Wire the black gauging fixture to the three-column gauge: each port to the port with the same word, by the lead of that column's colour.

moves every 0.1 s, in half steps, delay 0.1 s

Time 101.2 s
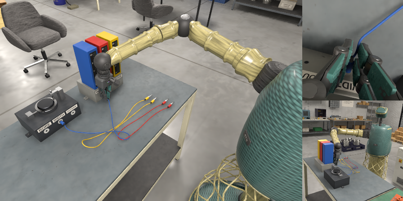C543 R443686457490599507441500419012e550607514

hold
R501498498500500500500
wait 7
R501498498500500500525
hold
hold
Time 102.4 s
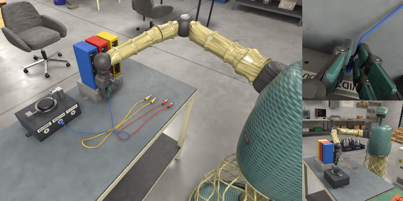C543 R443686457491599507441500419019e550607513

hold
R500500500
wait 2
R502494499
R511474493500506500500
R522454488500516500516
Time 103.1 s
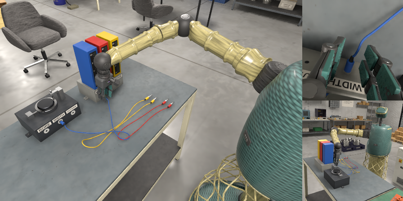C543 R443685457491599507441500420037e550607514

R547458489500534500500
R571474493499548498527
R578488499499556498500
R577498503499558498504e541500529
R569500507498560499500e541508529
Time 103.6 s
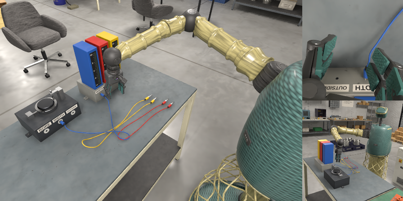C543 R459677455494599509414500449067e558602519

R564500509499560498500
R557500511497558497500
R552502514496558499500
R554502515498560499500
R555504513498558499500
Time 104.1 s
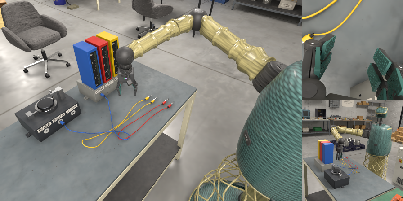C543 R475678459499600508400499503069e569603526

R555506511498558499500
R558508509498558499500e542516521
R558510508498556499500e545516522
R557512505498552499500e542514519
R546508501498542499500e538512518
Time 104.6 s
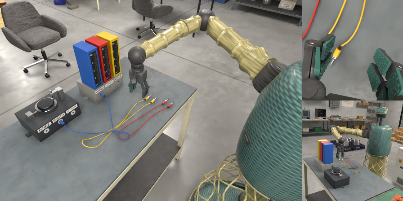C543 R491680462503600505417499555069e582606533

R531506501500528500500
R515504500500514500500
hold
R501498498
hold
hold
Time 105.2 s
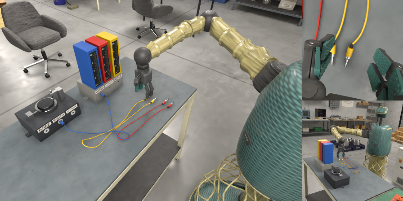C543 R497681462503600504428500569069e588608535

hold
R499518498500500500463
R499538498499498502500
R501546498
R500544500
R500540500498500499500
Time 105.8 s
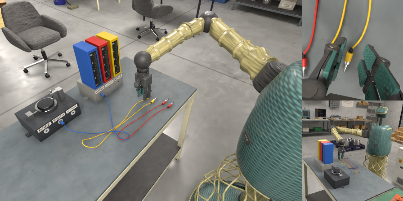C543 R497688462503600503427500569032e587609535

R501532498
R501518498
hold
hold
R501500498500500500468
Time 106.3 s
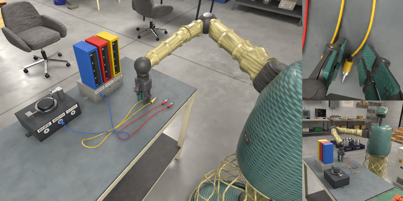C543 R497695462503600503427500569032e586611535

hold
hold
hold
hold
hold
R494472494500492500500
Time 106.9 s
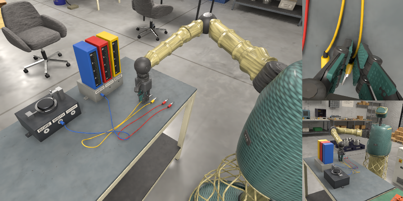C543 R497695462503600503427500569012e586611535

R483444486500484500500
R466426469502476501500
R445424447502466501500e440470471
R424450428501458498500e410474453
R411482416500456500500e393484440
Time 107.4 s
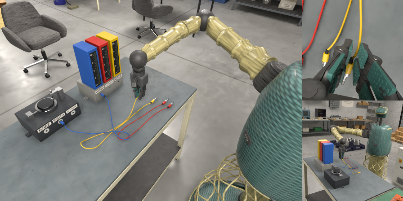C543 R489680455502600503416500554012e578605531

R406498410500456500500
R405500408499454502500
R405500408499452502500
R404500410499450502500
R404502412501448502500
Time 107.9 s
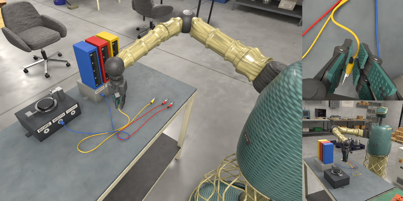C543 R464678431502600504401501513012e549601511

R404502412501448502500e418508412
R404502410499450502500e422512407
R404504410499450502500e426516402
R404508410499450504500
R404510410499452504500
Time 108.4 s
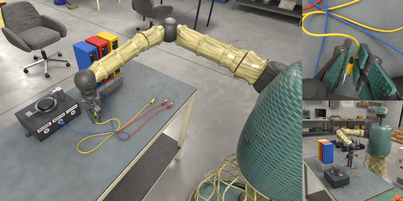C543 R437679406500600505406501465012e525603485

R404512412501454502500
R405514414501456504500
R412518431501460504500
R420520454501466504500
R435518486499474504500
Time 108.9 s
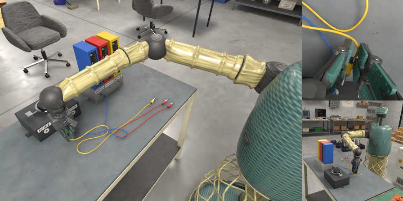C543 R412682383497600504430501429012e509609453

R453518511499482502500
R474510517
R491506508501498502500
hold
R502500501
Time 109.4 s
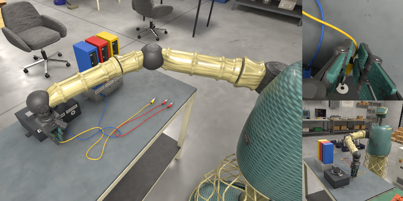C543 R401686382496600503441500419012e506614443

R499500502
R495500503
R491500503500498500500
R488500507
R487500509
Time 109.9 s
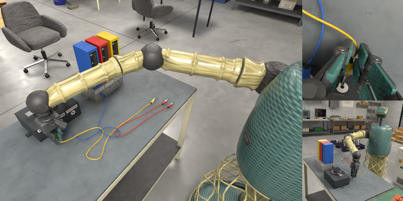C543 R400686383495600503441500419012e506614442

R488500511501500502500
R489498509
R492498506
hold
hold
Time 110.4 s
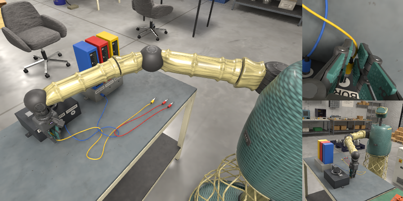C543 R397686385495600504442500419012e506615440

R494498506
R486498510
R481500513
R479500514
R479500514
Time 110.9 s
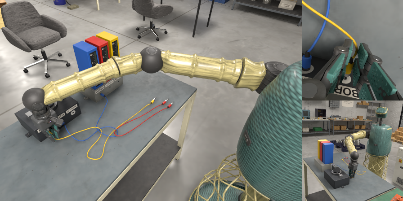C543 R395686387495600503441500419012e505616438

R481500515
R486500512
R489500509
hold
hold
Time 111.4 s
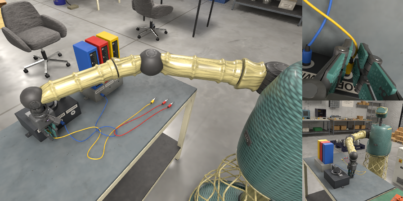C543 R393686388496600503441500419012e505617435

R494500505
R502500501
hold
R502500501
R502498501500500500500
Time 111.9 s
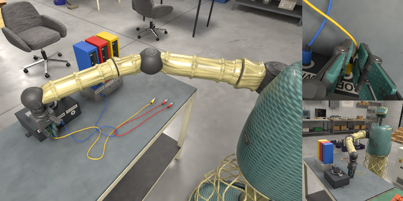C543 R393686388495600504442500419012e505616437

hold
R502498501500500500525
hold
hold
hold
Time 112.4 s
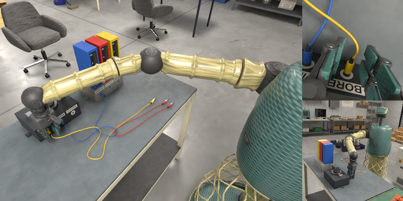C543 R393686388495600503442500419038e505616437

hold
hold
R510476495500506500500
R524454497500514500511
R554456516500524500500
R584476540501530498521
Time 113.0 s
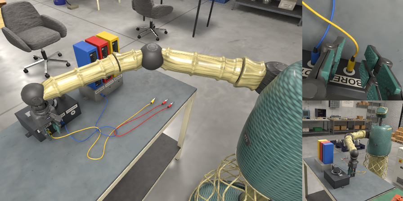C543 R399679389495600504434500425048e507610445

R601490560499534498500
R610496565499534498508
R612498566499536498500
R610500565499538498503e561488613
R609502567499538498500e564494605
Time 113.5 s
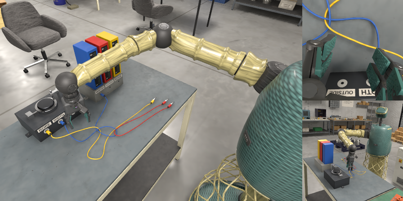C543 R425677404496600505414499448069e519604474

R609502567499538498500e566494598
R609500567499540496500e572492593
R609498567499540496500e575494588
R609502567501542498500e580498585
R611502568501542498500e585500583
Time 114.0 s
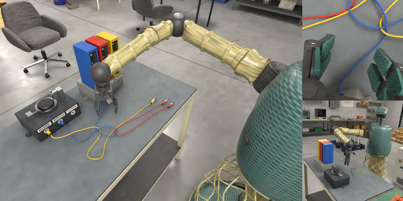C543 R455677423498600505401499483069e538601501

R611504568499540498500e589504578
R610506565499540498500e594508575
R610508563501542496500e596510569
R610508563501542496500e598518564
R607510560499540498500e605522561
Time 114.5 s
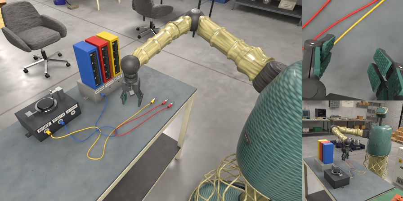C543 R485679441500600506403499522069e564603523

R601510558499536498500
R580510546501530498500
R556508530501522498500
R529504515
R509500505
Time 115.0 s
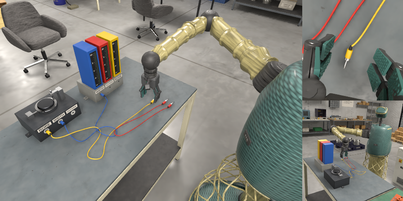C543 R506681454502600504412499548069e589608536

hold
hold
R498518499500500500462
R496538501
R495546503
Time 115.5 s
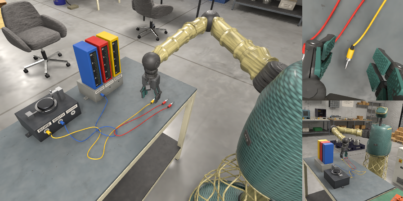C543 R506684454502600504412500548060e590608536

R495544503
R498538499
R501532498
R501518498
R502504499
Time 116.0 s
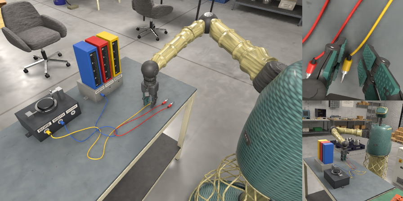C543 R505695455502600504412500548031e587611535

hold
hold
R501500498501500498468
hold
hold
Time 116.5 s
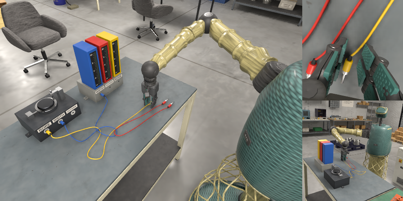C543 R506695455502600504412500548020e587611535

hold
hold
hold
R495476503500494500500
R489450507500488500500e508494502
R483428514500476500500
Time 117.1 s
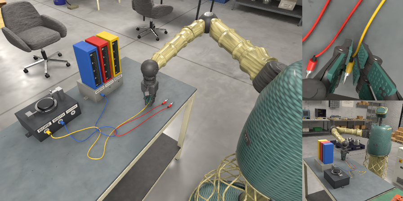C543 R505691455502600505411500545012e587610535

R477424520500462500500
R471448525500454500500
R469480526500450500500
R466496527500446500500
R466500527500444500500
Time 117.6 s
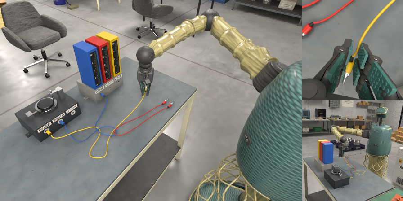C543 R498678462501600505400500507012e589607536

R466500527502446501500
R466500527501446502500
R466502529499446502500e496510499
R465506531500446500500
R463512532500446500500
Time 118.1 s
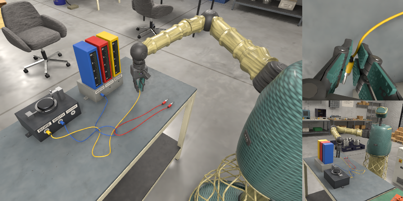C543 R488679470498600505410500456012e588607535

R461516530501448502500
R460518529501454502500
R459518531500462500500
R461518530500474500500
R467516525501484502500
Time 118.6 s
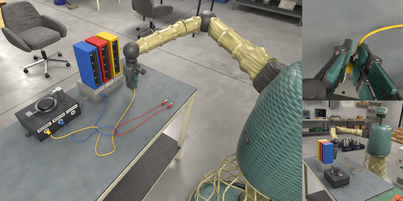C543 R476684480496600503438500422012e584608534

R481508513501492502500
hold
hold
hold
R493498502499502498500
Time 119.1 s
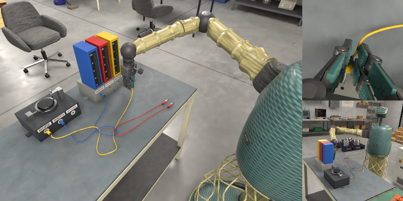C543 R474686482495600504441500419012e583609533

R486496504
R484496505
R487498509
R489498509
R488498507
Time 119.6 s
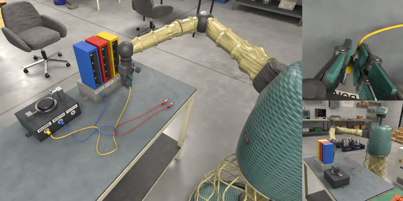C543 R470685484496600503440500420012e580608532

hold
R498498499
hold
hold
R493500504503500503500
R485500508504500507500
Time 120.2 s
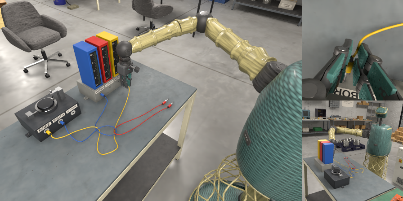C543 R469685484496600503440500420012e579608532

R481500513505500510500
R481498515508500509500
R479498514506500506500
R476498516
R481498513
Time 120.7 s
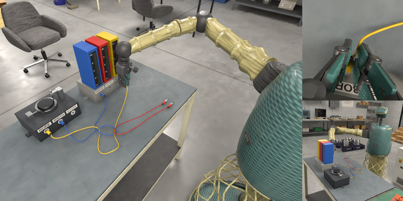C543 R465686487493600506440501420012e578608531

R486498510
R489498509503500505500
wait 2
R495498503
R501498498
R503498497e509508505
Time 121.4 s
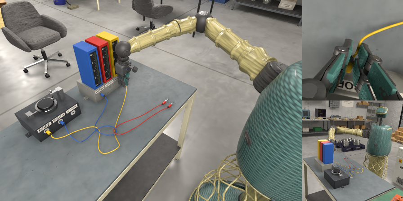C543 R465686487492599507440500420012e578608531

hold
hold
hold
R501498496500500500525
hold
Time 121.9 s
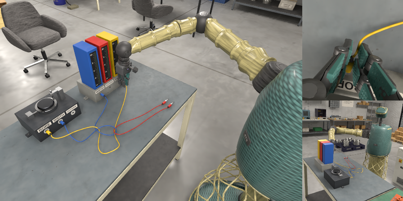C543 R465686487491599507440500420013e579609532

hold
hold
hold
hold
R511476493500506500500
R521454486500516500515
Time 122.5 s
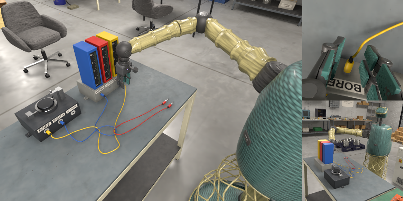C543 R465686487491599507440500420037e579609532

R539456474498532499500
R557474465499546498527
R566490464499554498500
R568496462499556498505
R569500460499556498500
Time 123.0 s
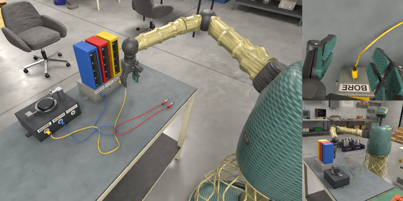C543 R477677480493599508417499444065e585606534

R569500459499556498500
R569500459499558498500e522508509
R569500459499558498500e522510509
R569504460496556499500e526512510
R569504459496556499500
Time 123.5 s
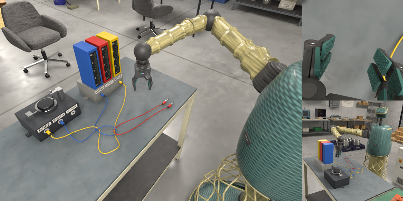C543 R496677469499600509400500495070e592607537

R569506459498556499500
R569508459498556499500
R567510460498554499500
R561512464498550499500
R547510470498538499500
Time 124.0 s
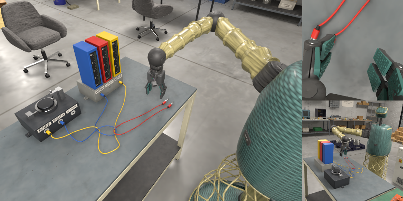C543 R515679458502600506412499547070e599609539

R532506478498526499500
R516504490498514499500
hold
R501500498
hold
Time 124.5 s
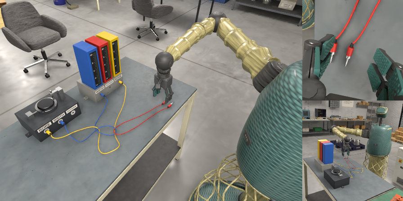C543 R522681454503600504424500565070e601610540

R501502498500500500460
R498518499500500500460
R496536501500498500460
R496544501500498500469
R498544499
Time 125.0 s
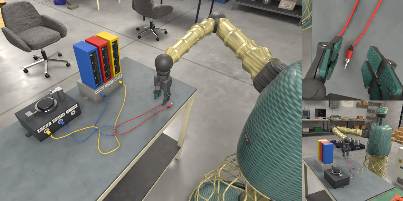C543 R522687454503600504423500564029e600611540

R501538498
R501530498
R501518498
R503506497
R503500497500500500473
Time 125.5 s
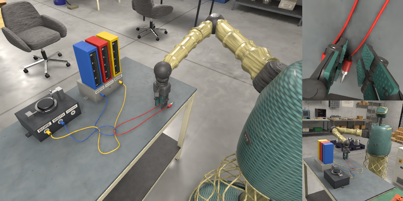C543 R522695454503600504423500564027e599613539

hold
hold
hold
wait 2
R492476500500494500500e500500500
R482452503500486500500
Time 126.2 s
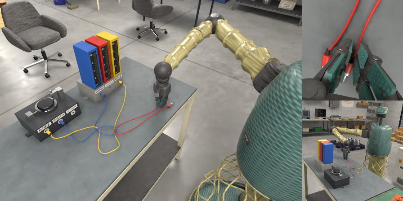C543 R522695453503600504423500564012e599613539

R471430506500476500500
R458422506500466500500
R448446507500456500500
R443480508500448500500
R441498509500446500500
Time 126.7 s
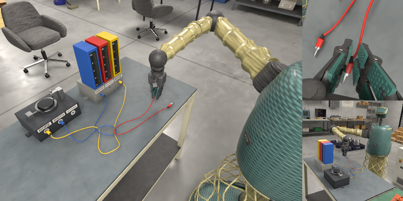C543 R513679455502600504409500541012e596608538

R439500508502446501500e464498489
R439500508502446501500
R439500508500446500500
R439500508499446502500
R439502508499446502500
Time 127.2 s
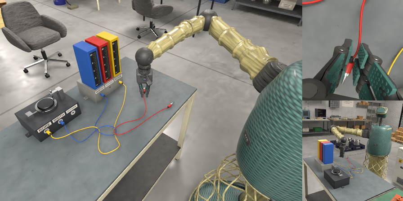C543 R496678458500600505401501490012e585606534

R438504510499446502500
R436506510499446502500
R433510509499446502500
R432514510502448501500e462508482
R437516514501456502500
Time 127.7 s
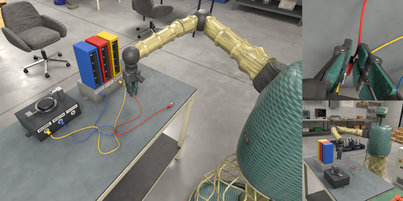C543 R478680461497600504419500442012e575605530

R444520520499464502500
R453516523499474502500
R464514520499484502500
R480508511
R494502505502498501500
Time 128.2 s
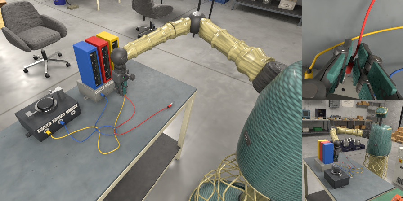C543 R463685466496600503440500420012e568607526

hold
hold
hold
hold
R496498499501500502500
R490498499
